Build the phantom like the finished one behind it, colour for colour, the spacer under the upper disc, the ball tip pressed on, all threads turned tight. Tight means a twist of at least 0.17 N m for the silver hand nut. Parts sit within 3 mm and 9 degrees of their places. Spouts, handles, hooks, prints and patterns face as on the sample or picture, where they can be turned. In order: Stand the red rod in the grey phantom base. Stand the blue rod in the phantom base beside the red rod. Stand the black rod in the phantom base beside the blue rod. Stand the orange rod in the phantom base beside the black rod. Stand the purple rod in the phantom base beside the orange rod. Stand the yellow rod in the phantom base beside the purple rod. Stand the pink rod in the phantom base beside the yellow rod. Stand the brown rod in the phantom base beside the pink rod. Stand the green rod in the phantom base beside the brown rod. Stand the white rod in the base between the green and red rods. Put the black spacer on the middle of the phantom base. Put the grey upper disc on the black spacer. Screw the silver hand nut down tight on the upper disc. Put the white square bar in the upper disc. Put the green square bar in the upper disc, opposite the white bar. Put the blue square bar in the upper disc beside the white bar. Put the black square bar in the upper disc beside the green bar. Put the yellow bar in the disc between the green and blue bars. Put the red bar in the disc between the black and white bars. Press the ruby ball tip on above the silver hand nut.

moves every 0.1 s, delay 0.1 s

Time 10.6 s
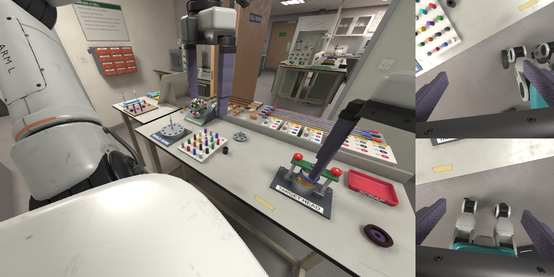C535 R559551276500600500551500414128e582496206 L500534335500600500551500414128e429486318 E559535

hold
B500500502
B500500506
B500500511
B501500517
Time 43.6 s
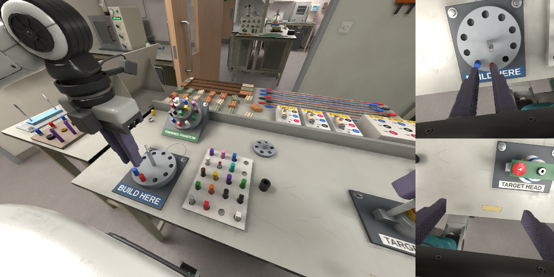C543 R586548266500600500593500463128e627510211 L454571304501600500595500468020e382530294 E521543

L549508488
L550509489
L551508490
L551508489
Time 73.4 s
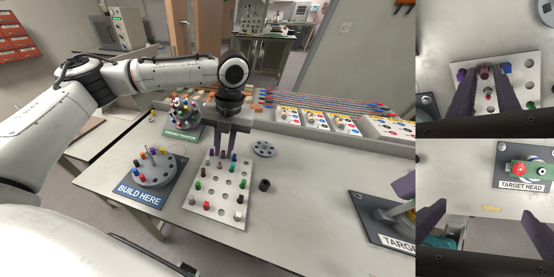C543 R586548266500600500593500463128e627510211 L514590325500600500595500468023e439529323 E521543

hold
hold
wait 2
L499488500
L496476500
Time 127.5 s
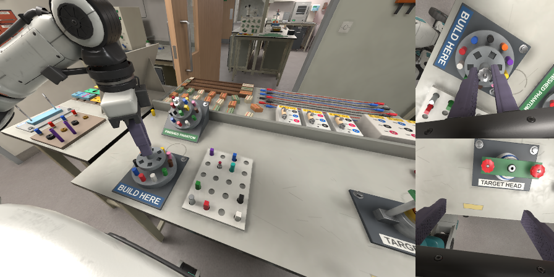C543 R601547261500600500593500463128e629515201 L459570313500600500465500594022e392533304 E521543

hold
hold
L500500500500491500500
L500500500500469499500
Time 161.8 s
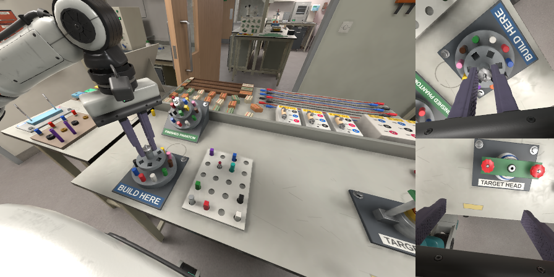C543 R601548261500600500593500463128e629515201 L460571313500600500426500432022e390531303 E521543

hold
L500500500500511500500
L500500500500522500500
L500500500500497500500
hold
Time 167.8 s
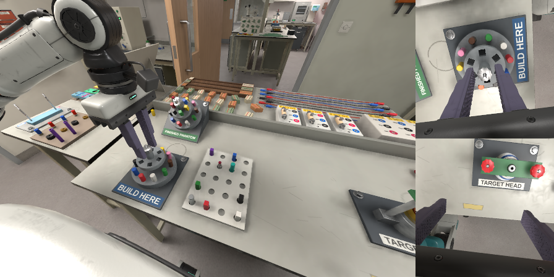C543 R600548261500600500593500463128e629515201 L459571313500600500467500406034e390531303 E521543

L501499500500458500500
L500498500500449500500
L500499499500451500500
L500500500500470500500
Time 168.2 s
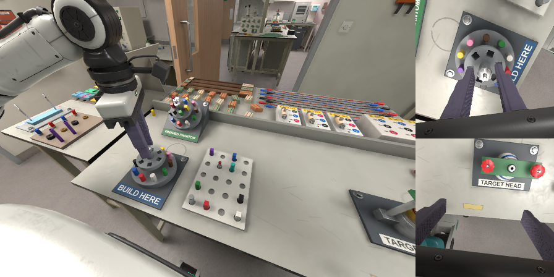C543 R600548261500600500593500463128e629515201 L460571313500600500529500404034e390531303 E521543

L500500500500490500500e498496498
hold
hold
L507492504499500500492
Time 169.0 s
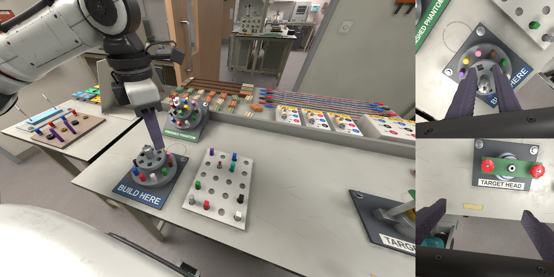C543 R601548261500600500593500463128e629515201 L469567317500600499552499415026e397526308 E521543

L543510479501484499500
L540511470501483499500
L538511467500483499500
L537511466500483499500
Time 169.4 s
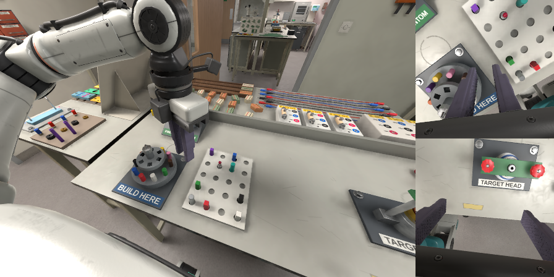C543 R601547261500600500593500463128e629515201 L488572308500600500572500431026e413521316 E521543

L537511465500483499500
L537510465499483499500e546488505
L537510466499484499500
L537511466500484499500
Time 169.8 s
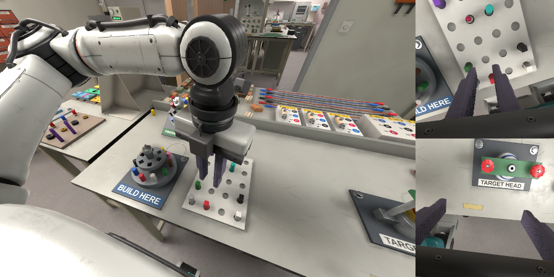C543 R600547261500600500593500463128e629514201 L504577292499600500587500451026e433516320 E521543

L535512468500484499500
L527512476499490499500
L517510484
L508506493
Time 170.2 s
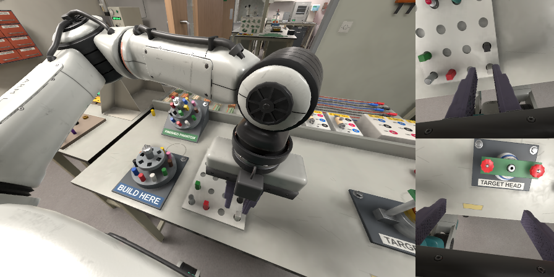C543 R600548261500600500593500463128e629514201 L518582280500600500595500468026e453514319 E521543

L502502498
hold
L500500500500500500500
hold
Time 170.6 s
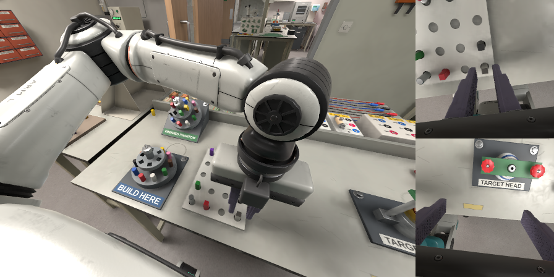C543 R600547261500600500593500463128e629515201 L519583278500600500595500468026e455514319 E521543

L500501500
L500508501
L500515501500501500500
L500515500
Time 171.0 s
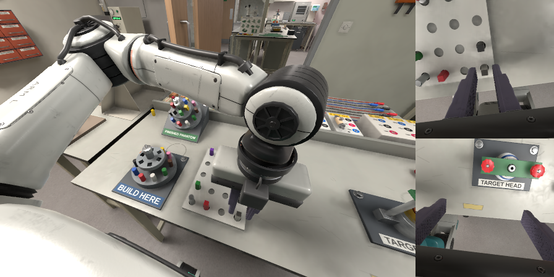C543 R600547261500600500593500463128e629515201 L519585279500600500595500468026e456515319 E521543

L500512500500501500500
L500507500
hold
hold
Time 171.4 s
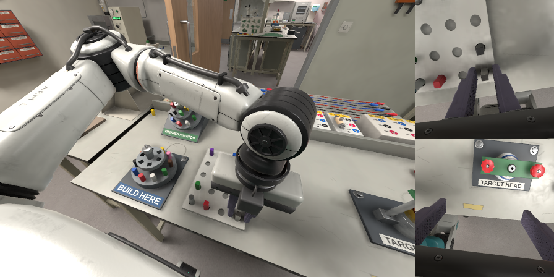C543 R601547261500600500593500463128e629515201 L519590279500600500594500466026e456518320 E521543

L500500500500500500473
hold
hold
hold
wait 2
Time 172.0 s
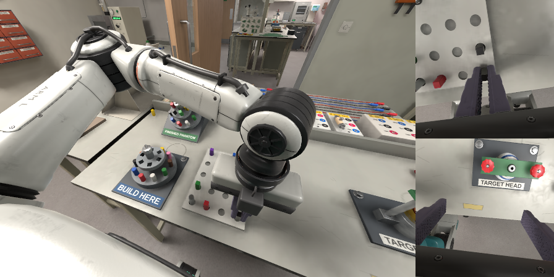C543 R601547261500600500593500463128e629515201 L519590279500600500594500466010e456518320 E521543

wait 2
L499488501
L496476504
L487472513500496500500
L475474522500492500500e465488499
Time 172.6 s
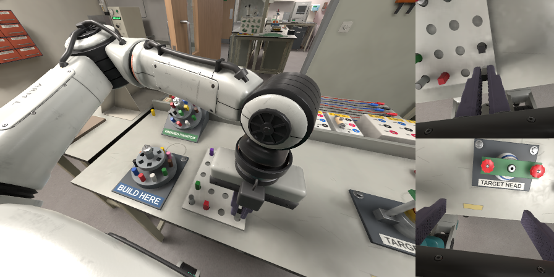C543 R600547261500600500593500463128e629515201 L518584279500600500594500466010e454516319 E521543

L467482528500490500500e455493499
L464490531500490501500
L463493532500490501500
L464493532500490501500
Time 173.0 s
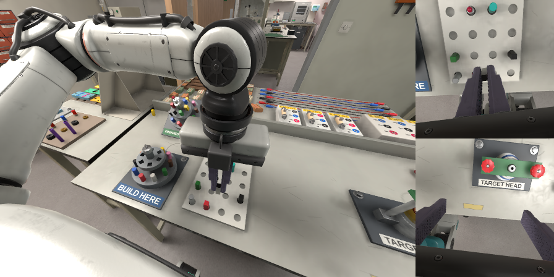C543 R601548261500600500593500463128e629515201 L505576291501600500598499480010e435513319 E521543

L463494532501490501500
L463494532501490501500
L464494532500490501500
L464493533500490500500
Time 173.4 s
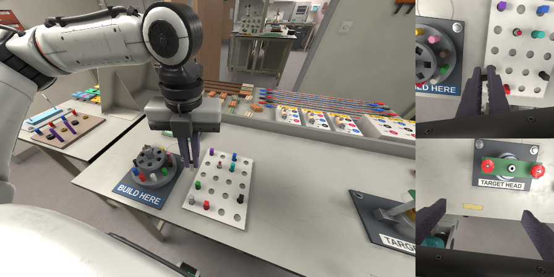C543 R600548261500600500593500463128e629515201 L489573305500600500600500495010e415517315 E521543

L463493532501490500500e467505483
L462494529501490501500
L459495520500490501500
L459496509500491501500
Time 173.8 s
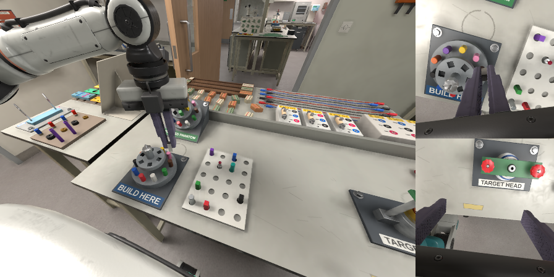C543 R601548261500600500593500463128e629515201 L472570319501600500599499511010e400521308 E521543

L470503500501494501500
L483509496
L493508497
hold
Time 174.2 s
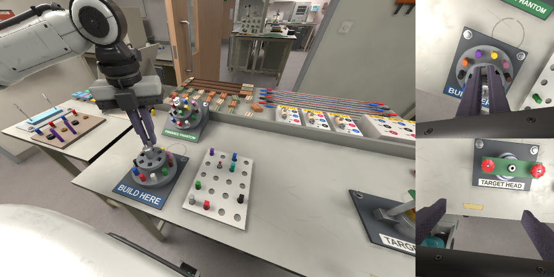C543 R601548261500600500593500463128e629515201 L459571321500600500598500520010e389525301 E521543

hold
L500500500
hold
L500502500
L500505500
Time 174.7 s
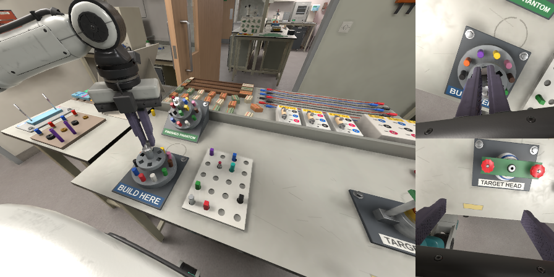C543 R601548261500600500593500463128e629515201 L458572321500600500598500520010e389525300 E521543

L500506500
L501505500
L500506500
L500505500
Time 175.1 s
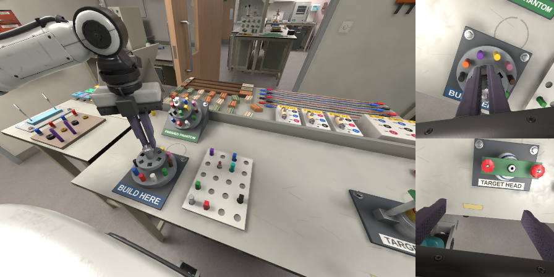C543 R600548261500600500593500463128e629515201 L458575321500600500598500520010e389526300 E521543

L500503500
L500501500500500500510
L500501500500500500508
hold
hold
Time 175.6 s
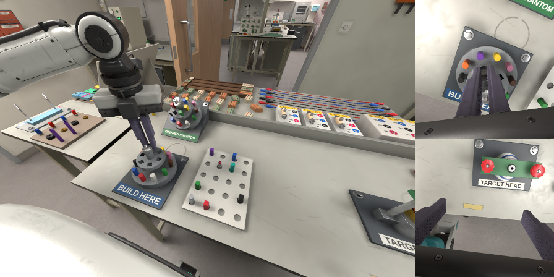C543 R600548261500600500593500463128e629515201 L458576321500600500598500520010e388527300 E521543

hold
hold
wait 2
L500488500
L502477500500501500500
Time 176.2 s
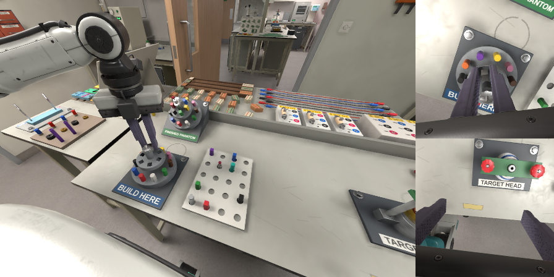C543 R601548261500600500593500463128e629515201 L458575321500600500598500520018e388527300 E521543

L508470501500506500500
L516471501500511500500e517483511
L526489493500513500500e521487514
L534510484500514500509e522492515
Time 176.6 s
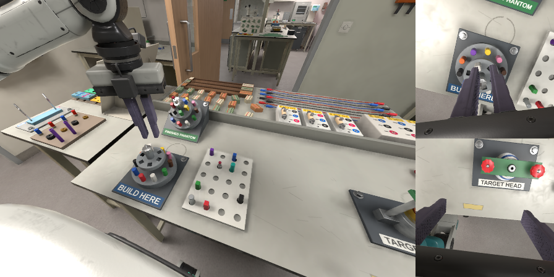C543 R600548261500600500593500463128e629515201 L463563321500600500600500509018e393521303 E521543

L535519477499514500500
L533520474500513500500
L532520472500513499500
L531520471500514499500
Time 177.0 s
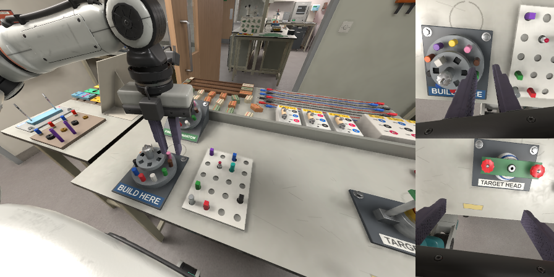C543 R600547261500600500593500463128e629514201 L478571310499600500599501488027e404519310 E521543

L530520472499514499500
L528519474499512500500
L521517481500507500500
L513513489
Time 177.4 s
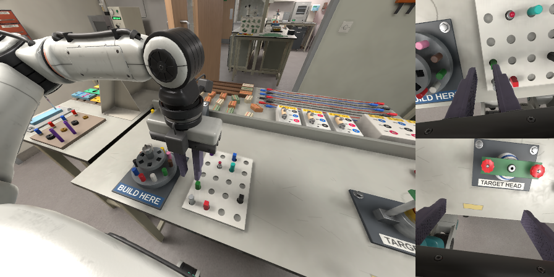C543 R600547261500600500593500463128e629514201 L491580298499600500595501469027e418519317 E521543

L506507495
hold
L500500500
hold
L500501500
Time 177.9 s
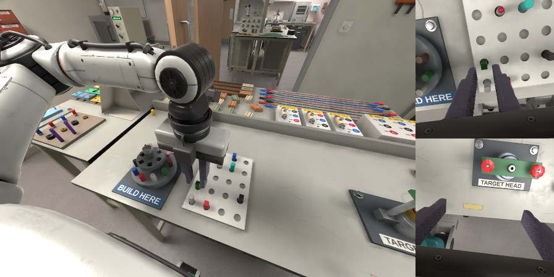C543 R600547261500600500593500463128e629515201 L494583296500600500595500468027e422520319 E521543

L500508501500501499500
L500515501
L500516501500501500500
L499513501500501500500
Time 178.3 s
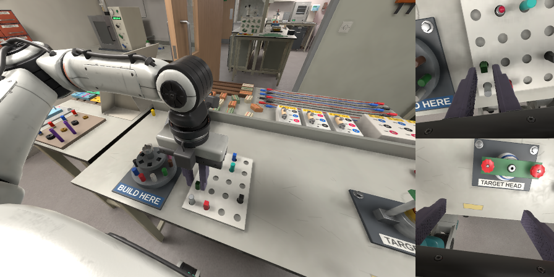C543 R601547261500600500593500463128e629515201 L494587296500600500594500467027e422522319 E521543

L500507500500501500500
hold
hold
L500499500500500500473
hold
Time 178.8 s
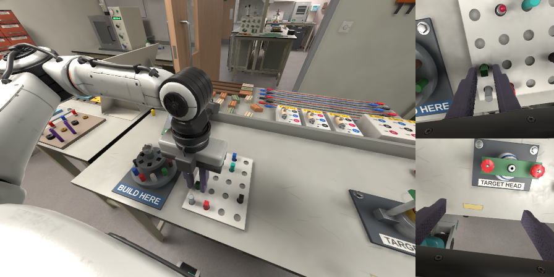C543 R600547261500600500593500463128e629515201 L494590297500600500594500466027e422524319 E521543

hold
hold
hold
hold
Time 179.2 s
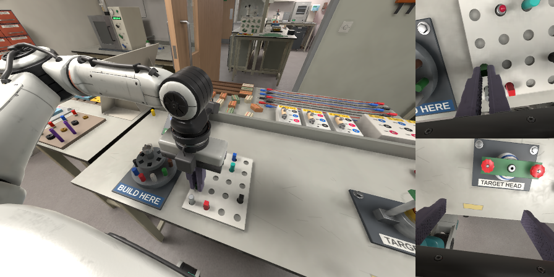C543 R600547261500600500593500463128e629515201 L494590297500600500594500466010e422524319 E521543

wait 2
L499492500e498492498
L496483501500499500500
L487478504500492500500
L476478507500486500500
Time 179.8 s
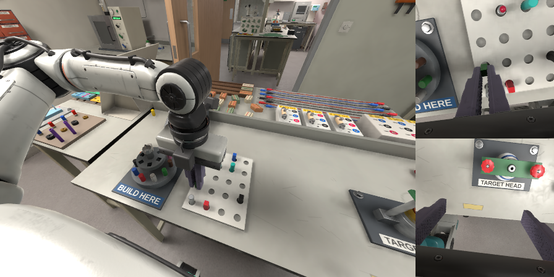C543 R600548261500600500593500463128e629515201 L493586297500600500594500467010e421521319 E521543

L468480509500483500500
L465482509500482501500
L464484509499483501500
L464485510499483501500
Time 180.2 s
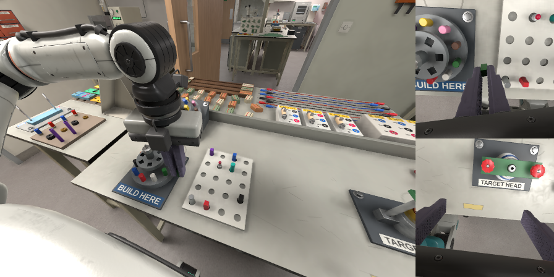C543 R601548261500600500593500463128e629515201 L480577300501600500600499491010e406520312 E521543

L465487510500483501500
L468491509500484501500
L477498506500490501500
L487503504
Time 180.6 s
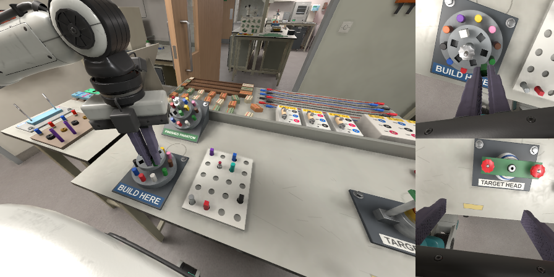C543 R601548261500600500593500463128e629515201 L465571304501600499599499517010e391523302 E521543

L494504502
hold
hold
hold
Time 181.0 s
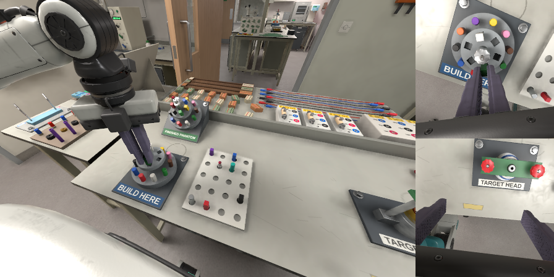C543 R601548261500600500593500463128e629515201 L461572306500600500598500519010e388524300 E521543

L501501500
L501503500
L501505500
L500505500
L500505500
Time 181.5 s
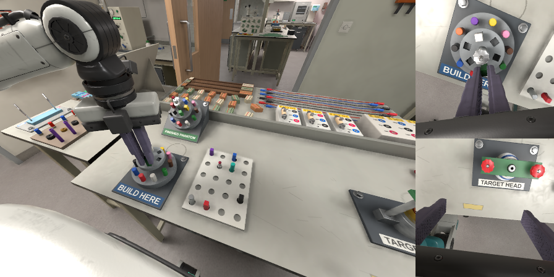C543 R600548261500600500593500463128e629515201 L461573306500600500598500519010e389525300 E521543

L500506500
L500504500
hold
L500501500500500500510
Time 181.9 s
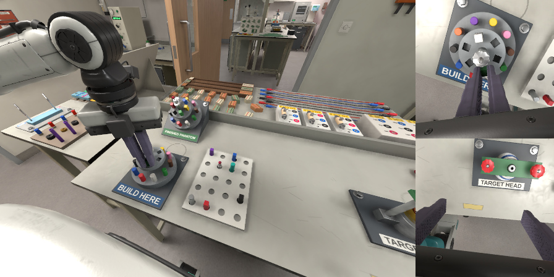C543 R600548261500600500593500463128e629515201 L461576306500600500598500519010e388525300 E521543

L500501500500500500508
hold
hold
hold
hold
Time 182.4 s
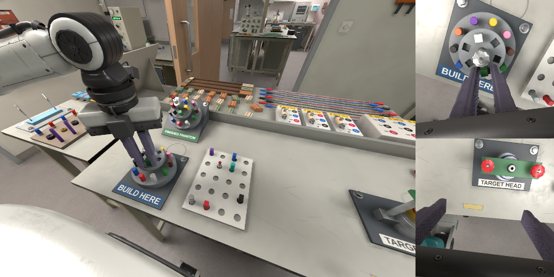C543 R600548261500600500593500463128e629515201 L461576306500600500598500519018e388526300 E521543

hold
hold
L501487500
L503474500e504487502
L513470500500505500500
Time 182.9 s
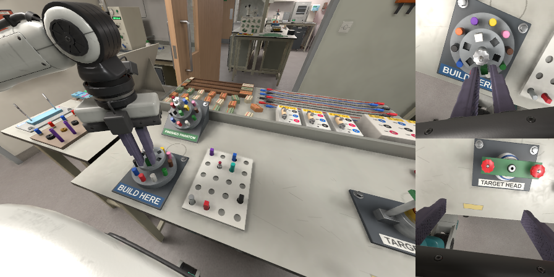C543 R601547261500600500593500463128e629515201 L461572305500600500598500519018e389525300 E521543

L524474500500509500508
L536491505500511500500
L544507510500512500500
L547515514500511500500
